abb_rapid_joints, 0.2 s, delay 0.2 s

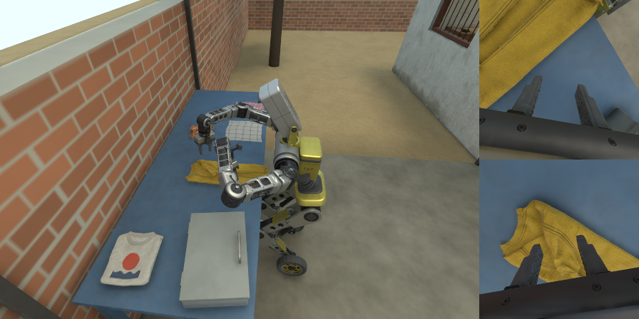R joints 101 13 -86 71 -84 98 103, 514 -39 115, 6 0 -100, -70 -72 -4, 50. L joints 109 46 -88 118 121 -100 -65, 312 149 120, -22 -1 -98, -62 77 13, 50. Torso joints 239. Base. Camera 127 1055 1013, 13 -75 -65, -99 -15 -1
T_ROB_R: MoveAbsJ [101.4,13.4,-86.1,71.0,-84.2,97.8,102.5], vmax, fine, tool0;
T_ROB_R: g_MoveTo 50.3;
T_ROB_L: MoveAbsJ [108.5,45.5,-88.3,118.4,121.0,-99.5,-64.7], vmax, fine, tool0;
T_ROB_L: g_MoveTo 49.7;
Set_torso [238.5];
Set_base [0.0,0.0,0.0];

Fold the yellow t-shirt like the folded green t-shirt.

T_ROB_R: MoveAbsJ [101.7,13.1,-86.7,66.9,-84.0,98.3,111.9], vmax, fine, tool0;
T_ROB_L: MoveAbsJ [109.7,42.9,-91.4,108.6,115.7,-99.8,-59.9], vmax, fine, tool0;
Set_torso [237.3];
Set_base [-0.1,0.0,0.0];
